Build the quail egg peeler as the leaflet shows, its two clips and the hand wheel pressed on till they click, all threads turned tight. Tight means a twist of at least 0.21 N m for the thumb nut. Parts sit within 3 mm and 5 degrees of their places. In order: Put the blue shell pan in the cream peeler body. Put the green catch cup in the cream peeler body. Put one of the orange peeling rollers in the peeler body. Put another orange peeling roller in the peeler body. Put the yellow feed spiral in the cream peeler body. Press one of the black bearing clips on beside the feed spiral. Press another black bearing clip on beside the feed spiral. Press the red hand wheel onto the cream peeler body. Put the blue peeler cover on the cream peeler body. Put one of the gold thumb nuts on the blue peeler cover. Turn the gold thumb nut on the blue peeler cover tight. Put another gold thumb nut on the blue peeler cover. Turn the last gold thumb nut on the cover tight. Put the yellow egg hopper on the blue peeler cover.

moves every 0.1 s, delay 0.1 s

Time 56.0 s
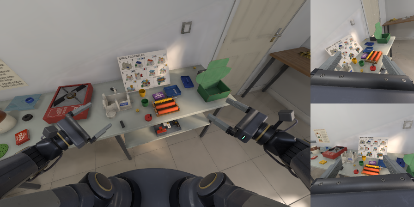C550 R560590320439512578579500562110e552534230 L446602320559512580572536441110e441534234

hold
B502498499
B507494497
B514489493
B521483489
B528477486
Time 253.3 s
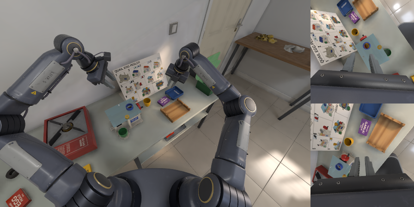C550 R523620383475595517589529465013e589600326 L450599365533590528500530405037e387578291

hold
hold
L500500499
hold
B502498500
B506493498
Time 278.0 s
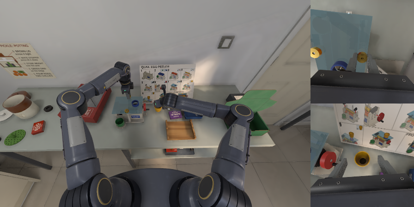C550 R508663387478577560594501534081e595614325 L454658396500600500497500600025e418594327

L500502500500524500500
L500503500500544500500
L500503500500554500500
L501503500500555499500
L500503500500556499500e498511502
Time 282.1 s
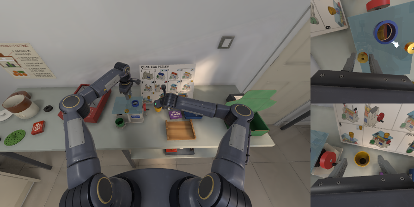C550 R508663387478577560594501534081e595614324 L454659396500600500482500402035e416602328

L500499499500447500500
L499498499500447500500e500502500
L500498499500447500500
L500499499500446500500
L500499499500446501500
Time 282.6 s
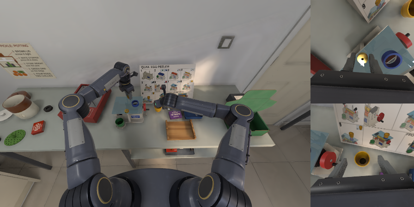C550 R508663387478577560594501534081e595614324 L454659396501600500573499432035e416601327

L500499498500446501500
L500499499500447500500
L500499499500448500500
L500499499500448500500
L500499499500447500500
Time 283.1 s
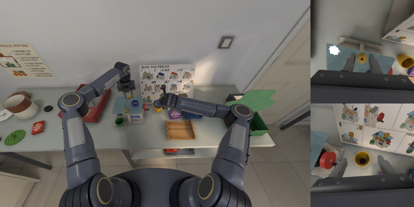C550 R508663387478577560594501534081e595614324 L454659396500600500597500526035e417598327

L501498499500447500500
L500499499500447501500
L500499498500447501500e502500501
L500499498500447500465
L500499499500446500500
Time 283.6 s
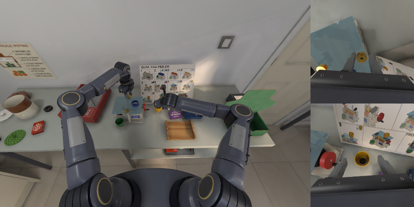C550 R508663387478577560594501534081e595614324 L454659396500600500530500595035e418596327

L500499499500451500500
L501498499500469500500
L500499499500488500500
hold
hold
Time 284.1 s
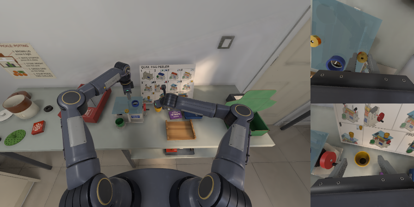C550 R508663387478577560594501534081e595614325 L454659396500600499472501596027e418595327

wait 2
L500499500501523500500
L500499500501545500500
L500499500501553500500
L500499500501555500500
L500499500501554500500
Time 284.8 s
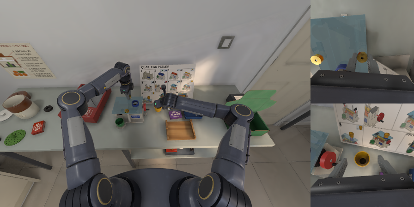C550 R508663387478577560594501534081e595614325 L454659396500600500524501597027e418596327

L500499500501553499500
L500499500500555499500
L500499501501555500500
L501499501501554500500e500509502
L501499501501553499500
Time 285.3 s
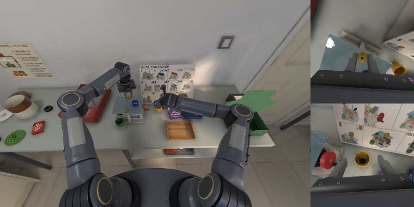C550 R508663387478577560594501534081e595614325 L454659396500600500595501531027e417597327

L501499501501554499500
L501499501501554499500
L501499501501555499500
L501499500500554499500
L501499500500554499500
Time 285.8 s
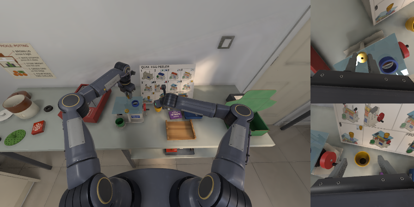C550 R508663387478577560594501534081e595614325 L454659396499600500577500437027e417600328

L501499500500554499500
L501499500500554499500
L501499500500555499500
L501499500500555499500
L501499500500555499500
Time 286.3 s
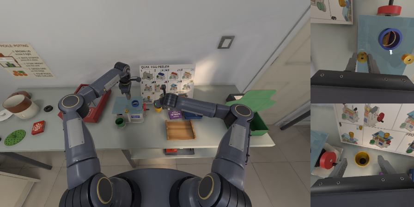C550 R508663387478577560594501534081e595614325 L454659396500600500488500401027e416601327

L501499500500553499500e502509503
L501499500500554500500
L501499500500554500500
L501499500500554500510
L501499500500555500508
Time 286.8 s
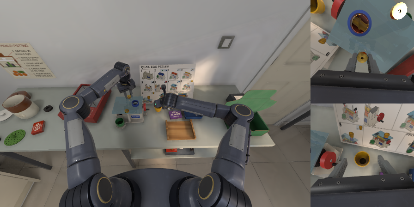C550 R508663387478577560594501534081e595614325 L454659396500600500410500457027e416603328

L501499500500551500500
L500499499500531500500
L500499498500512500500
hold
L500499499
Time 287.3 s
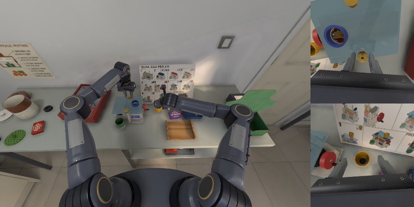C550 R508663387478577560594501534081e595614324 L454659396500600499403500524035e416604328

hold
hold
L500499499500478500500
L500499499500456500500
L500499499500449500500
L500499498500449500500
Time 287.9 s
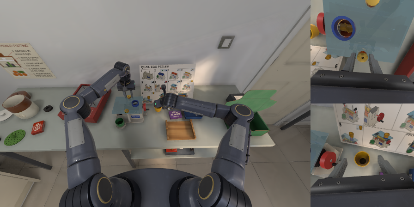C550 R508663387478577560594501534081e595614324 L454659396500600499402500482035e416603328

L501499499500449500500e501501500
L500499499500448500500
L500500499500449500500
L500499499500448500500
L501499499500448500500
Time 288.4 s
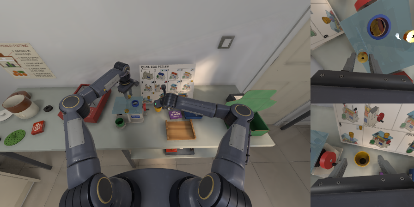C550 R508663387478577560594501534081e595614324 L454659396501600500459500409035e416602328

L500499499500448500500
L500499499500448500500e501502501
L500499498500448501500
L500499498500448501500
L500499499500449500500
